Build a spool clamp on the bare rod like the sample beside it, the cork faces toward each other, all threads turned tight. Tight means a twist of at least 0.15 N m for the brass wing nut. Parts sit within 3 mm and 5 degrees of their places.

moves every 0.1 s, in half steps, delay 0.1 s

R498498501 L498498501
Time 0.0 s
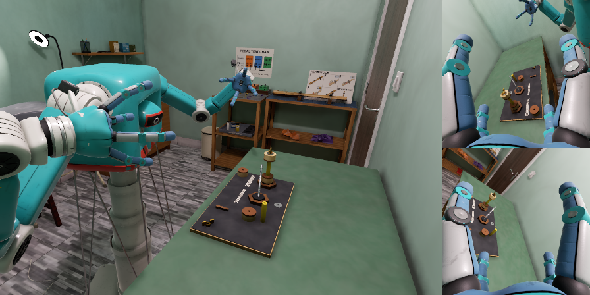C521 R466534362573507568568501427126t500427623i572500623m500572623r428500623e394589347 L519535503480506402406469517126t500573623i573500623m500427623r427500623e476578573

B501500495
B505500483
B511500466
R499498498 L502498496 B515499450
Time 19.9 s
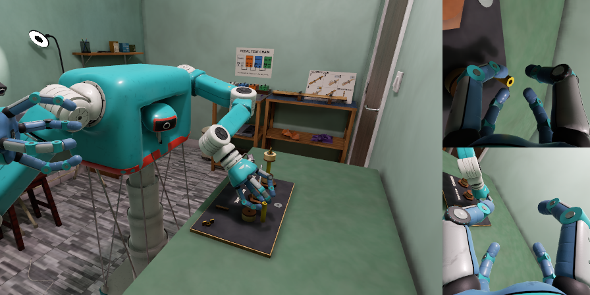C521 R440533347593507536536501407076t500455623i544500623m500544623r456500623e367589360 L534594396567566466573447542034t500524622i523500621m500477621r478500621e521546482

hold
hold
hold
hold
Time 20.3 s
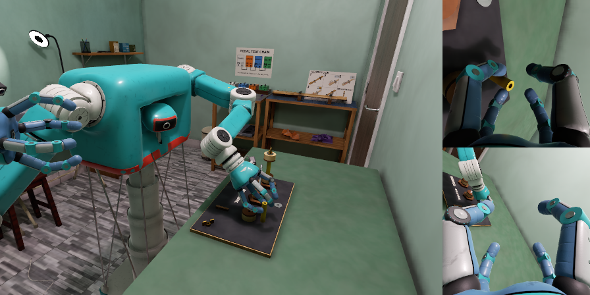C521 R440533347593507536536501407076t500455623i544500623m500544623r456500623e367589360 L534595395567566465573447542040t500526623i526500623m500473623r474500623e521546482

L498496501t500495500i496500500m500503500r504500500
Lt500488500i489500500m500511500r511500500
L498494501t500487500i488500500m500511500r511500500
Lt500494500i489500500m500511500r510500500
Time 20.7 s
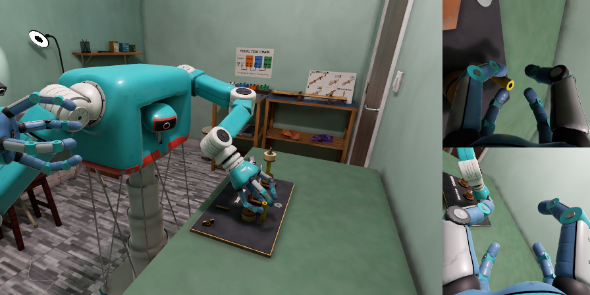C521 R440533347593507536537501407076t500455623i544500623m500544623r456500623e367589360 L534595396567566465573447542033t500522623i523500623m500476623r477500623e521546482

L500494500t500496500i495500500m500505500r505500500
Lt500498499i497500499m500503499r502500499
L501494502t500494497i492500495m500508495r506500496
L499492503t500494497i491500495m500509495r507500496
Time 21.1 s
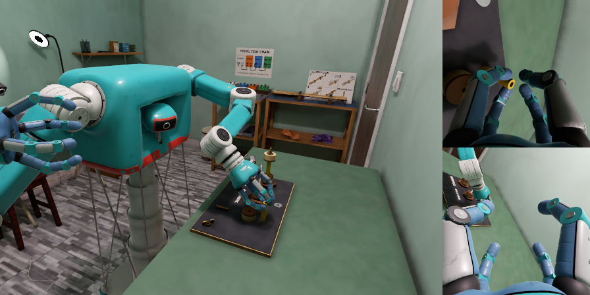C521 R440533347593507536537501407076t500455623i544500623m500544623r456500623e367589360 L534594395567565465573447542018t500514623i517500624m500483624r486500623e521546482

L498482501
L500468500t500498499r503500499
L499438503500502500500
L500412512e518446515
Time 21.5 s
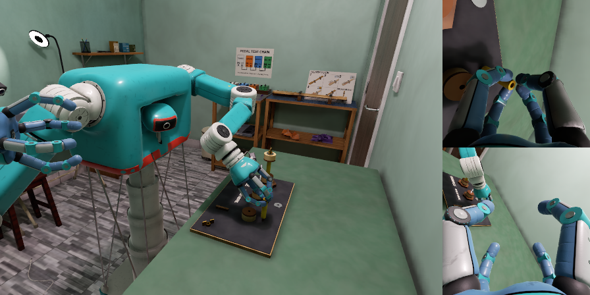C521 R440533347593507536537501407076t500455623i544500623m500544623r456500623e367589360 L534591396567566465574447542011t500508621i515500623m500484623r492500620e522544482

L500402537500508500500e534438540
L501404566500512500500
L502418589500516500500
L501430596500518500500
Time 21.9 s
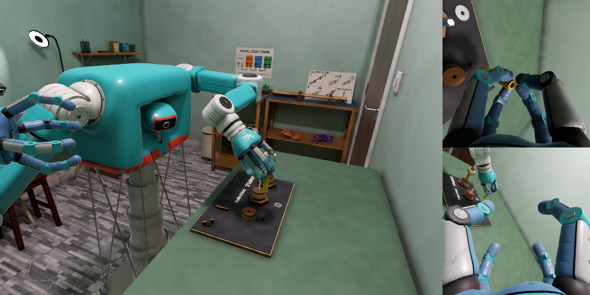C521 R439533347593507537537501407076t500455623i544500623m500544623r456500623e367589360 L534572403565566462576447538011t500508621i515500623m500484623r492500620e529532490

L499444583500516500500
L499460563502512499500
L500478532
L499492510
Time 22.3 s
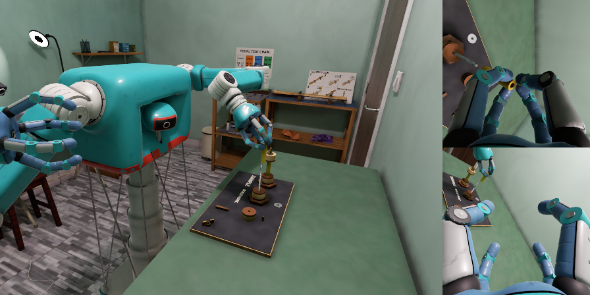C521 R440533347593507537537501407076t500455623i544500623m500544623r456500623e367589360 L534560420561565454579447529011t500508621i515500623m500484623r492500620e537526508

hold
hold
hold
L500498500
